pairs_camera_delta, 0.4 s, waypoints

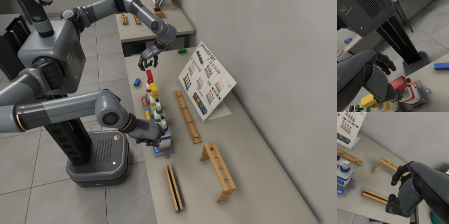R -67 107 743, -1 65 76, 100 -5 6, 11, tips 17 27 107, 26 65 109, 6 44 74, -13 40 67. L -108 -256 1148, -1 66 75, 94 -25 23, 50, tips 16 -13 123, 27 -80 124, 6 -80 124, -13 -40 67. Base. Camera 1720, 0 -65 -76

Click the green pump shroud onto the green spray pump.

R: position x=+0 y=-1 z=+0 rotation rx=-0.1 ry=+0.0 rz=+0.0 grip=+1 thumb thumb_x=+0 thumb_y=+0 thumb_z=+0 index index_x=-1 index_y=+0 index_z=+0 middle middle_x=+0 middle_y=+0 middle_z=+0 ring ring_x=+0 ring_y=+0 ring_z=+0 | L: position x=-6 y=-59 z=+74 rotation rx=+0.5 ry=-10.9 rz=-12.8 grip=-1 thumb thumb_x=+0 thumb_y=+0 thumb_z=+0 index index_x=+0 index_y=+0 index_z=+0 middle middle_x=+0 middle_y=+0 middle_z=+0 ring ring_x=+0 ring_y=+0 ring_z=+0 | base forward=+0 left=+0 turn_left=+0.0
